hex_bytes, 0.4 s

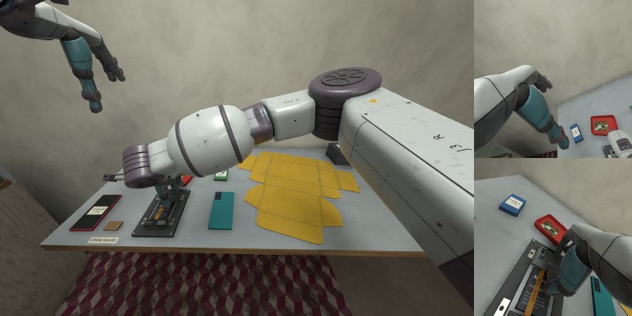R -232 426 423, -1 100 3, 4 -3 100, 23, tips 24 28 133, 25 89 135, 9 54 85. L -322 58 423, -7 94 34, 13 35 -93, 119, tips 22 14 152, 30 -130 154, 6 -130 154. Base. Camera 1248, 0 52 85, 100 0 0

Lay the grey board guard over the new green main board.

802807808800800800C0E7FF7AD8147F6857818800802862800800800800800800000800800800800800800800800800800800800
